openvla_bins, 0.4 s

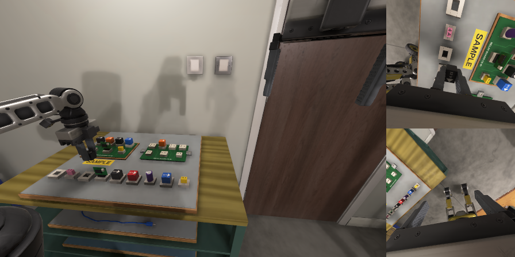R 187 -58 214, 0 91 42, 83 23 -50, 110. L -382 97 493, 1 91 42, 8 -42 91, 23. Base. Camera 404, 0 -91 -42

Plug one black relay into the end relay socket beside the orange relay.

128 128 128 128 128 128 255 176 101 171 128 128 128 0 128 128 128
